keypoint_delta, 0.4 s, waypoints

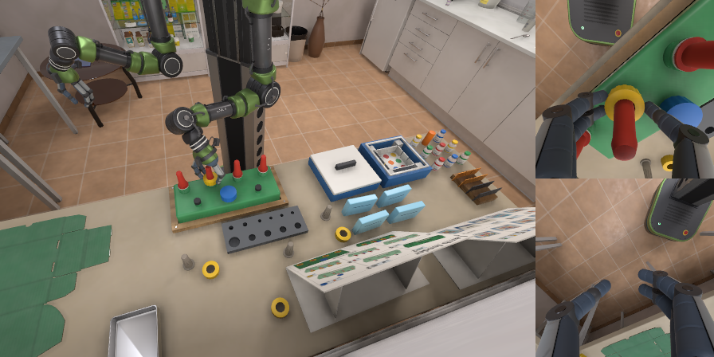R -712 602 855, 0 100 0, 99 0 -14, 37, tips 0 -28 146, 12 27 147, -12 26 147. L -182 714 577, 0 100 -1, 88 -1 -47, 48, tips 0 34 146, 12 -31 147, -12 -31 147. Base. Camera 814, 3 78 63, 100 -4 0

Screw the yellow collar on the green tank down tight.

R501500500494499500503500500t500499500i500500500m500500500 L500500499461501490536499513t500482495i500513497m500514497 B500500500
